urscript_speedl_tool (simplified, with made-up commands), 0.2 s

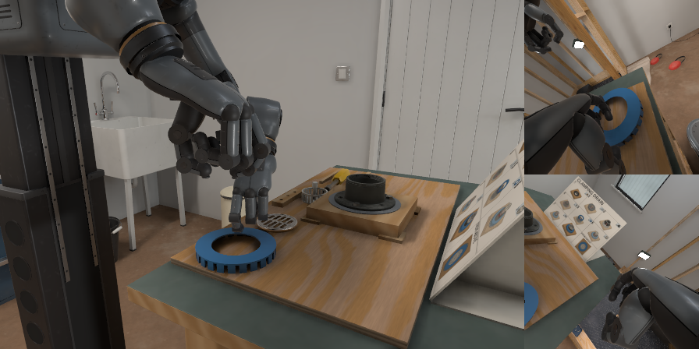R -48 115 389, 0 100 0, 96 -1 -27, 9, tips 17 29 107, 25 64 109, 6 44 75, -13 40 67. L -28 279 635, 1 100 0, 13 0 99, 28, tips 17 -16 108, 27 -77 109, 6 -44 75, -13 -40 67. Base. Camera 319, 0 27 96, 100 0 0

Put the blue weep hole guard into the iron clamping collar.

right: speedl(in_tool([0.000, 0.000, 0.000, 0.00, 0.00, 0.00]), a=5)
right: rq_move(231)
right: set_thumb([0.000, 0.000, 0.000])
right: set_index([0.000, 0.000, 0.000])
right: set_middle([0.000, 0.000, 0.000])
right: set_ring([0.000, 0.000, 0.000])
left: speedl(in_tool([0.000, -0.002, 0.052, 0.00, 0.00, 0.00]), a=5)
left: rq_move(180)
left: set_thumb([0.000, 0.000, 0.000])
left: set_index([0.000, 0.000, 0.000])
left: set_middle([0.000, 0.000, 0.000])
left: set_ring([0.000, 0.000, 0.000])
set_base([0.000, 0.000, 0.00])
